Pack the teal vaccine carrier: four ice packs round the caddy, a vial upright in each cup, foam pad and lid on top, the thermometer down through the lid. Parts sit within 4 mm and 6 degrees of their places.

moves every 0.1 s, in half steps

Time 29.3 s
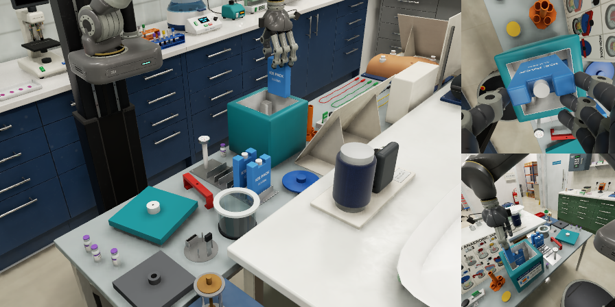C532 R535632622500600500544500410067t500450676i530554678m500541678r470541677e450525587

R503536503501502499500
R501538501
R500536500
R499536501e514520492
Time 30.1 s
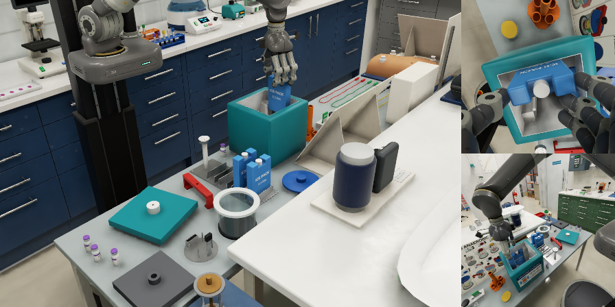C532 R535651622500600500543500410067t500450676i530554678m500541678r470541677e456534586

R499570501
R500568500
R500564500e523538495
R500554500
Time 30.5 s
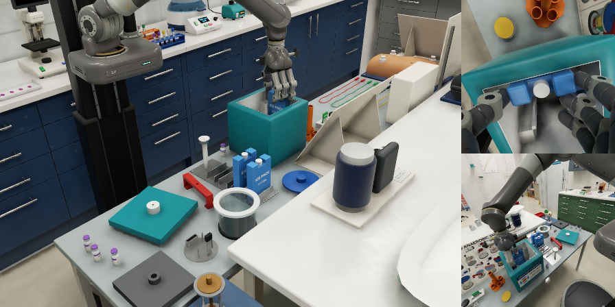C532 R535666623500600500543500410067t500450676i530554678m500541678r470541677e462542585

R499542499
R499524499
R499512501
hold
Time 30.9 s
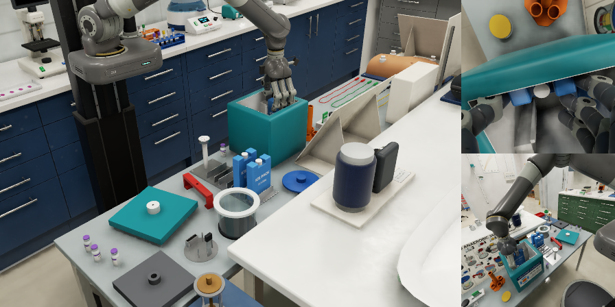C532 R535673622500600501543500410067t500451676i530554678m500541678r470541677e464546585

R501500501
Rt500508499m500501500
hold
R501500501t500506499i500491499
Rt500502500i500497500m500499500
R500496503t500499500i500501500m500501500r500501500
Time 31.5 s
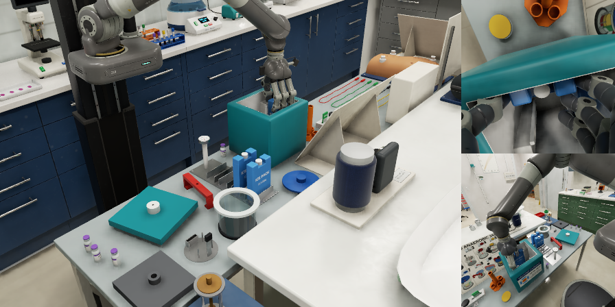C532 R535674622501600501543500410068t500450676i530555678m500541678r470541677e464546585

R500496503499502501500
Rt500499500
Rt500497500i500501500m500502500r500503500
R499496501t500495500i500502500m500504500r500504500
